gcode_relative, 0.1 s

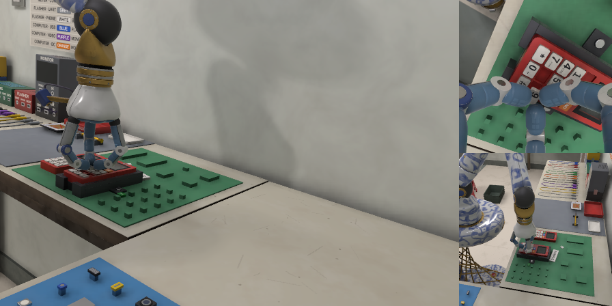R 376 -165 897, -1 -1 -100, 100 -9 -1, 9, tips 0 -13 133, 11 6 133, -11 6 133. Base. Camera -83 -678 1122, 86 45 -24, 49 -86 13

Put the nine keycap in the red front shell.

G91 G1 X0.0 Y-0.8 Z-4.2 A0.5 B0.0 C-0.5 S0.0
